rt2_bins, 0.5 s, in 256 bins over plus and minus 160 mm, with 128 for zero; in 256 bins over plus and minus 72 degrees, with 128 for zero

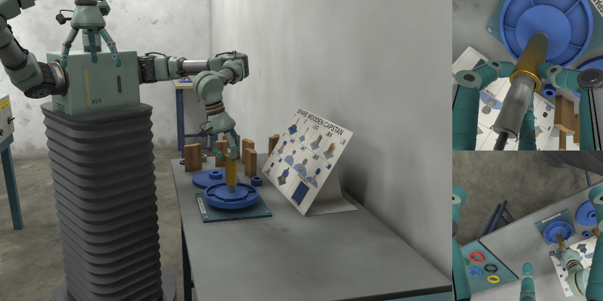R 349 -157 486, 0 0 -100, 0 100 0, 142, tips 0 -82 147, 71 41 147, -71 41 147. L 554 185 175, 22 19 -96, -74 -61 -29, 30, tips 0 22 144, 20 -13 147, -20 -12 147. Base. Camera 1492 -688 599, -70 64 -30, 67 74 0

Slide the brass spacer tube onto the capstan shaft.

0 128 128 128 128 128 128 0 128 128 128 128 128 128 128 128 128 126 126 107 142 110 126 226 128 130 129 127 128 127 128 129 127 128 128 128
